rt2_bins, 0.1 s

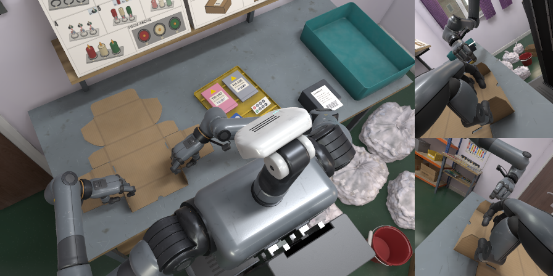R 338 67 89, -16 30 -94, 4 96 29, 14, tips 18 25 108, 26 67 109, 6 44 75, -13 40 67. L 346 287 88, -17 -27 -95, 5 96 -29, 14, tips 17 -25 108, 26 -67 109, 6 -44 75, -13 -40 66. Base. Camera -56 227 1189, 37 -24 -90, -50 -87 3

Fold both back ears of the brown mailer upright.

0 145 122 124 124 125 124 219 128 128 128 128 128 128 128 128 128 128 128 128 145 133 124 131 126 133 218 128 128 128 128 128 128 128 128 128 128 128 128 128 128 128
